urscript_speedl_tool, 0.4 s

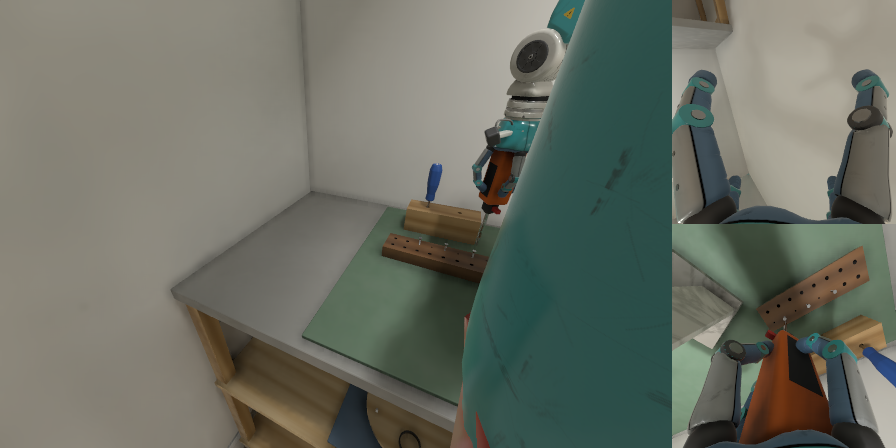R 321 186 470, 0 100 2, 19 -2 98, 35, tips 0 -23 122, 27 0 123, 0 26 123, -23 0 122. L -468 168 -191, -22 2 97, -73 66 -18, 126, tips 0 86 115, 86 0 115, 0 -86 115, -86 0 115. Base. Head -55 30. Camera 400, 0 50 87, 100 0 0

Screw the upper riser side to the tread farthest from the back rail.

speedl(in_tool([0.002, -0.007, 0.044, 0.00, 0.00, 0.00]), a=5) # right
rq_move(213) # right
set_thumb([0.000, 0.000, 0.000]) # right
set_index([0.000, 0.000, 0.000]) # right
set_middle([0.000, 0.000, 0.000]) # right
set_ring([0.000, 0.000, 0.000]) # right
speedl(in_tool([0.000, 0.000, 0.000, 0.00, 0.00, 0.00]), a=5) # left
rq_move(0) # left
set_thumb([0.000, 0.000, 0.000]) # left
set_index([0.000, 0.000, 0.000]) # left
set_middle([0.000, 0.000, 0.000]) # left
set_ring([0.000, 0.000, 0.000]) # left
set_base([0.000, 0.000, 0.000])
set_head([0.00, 0.00])
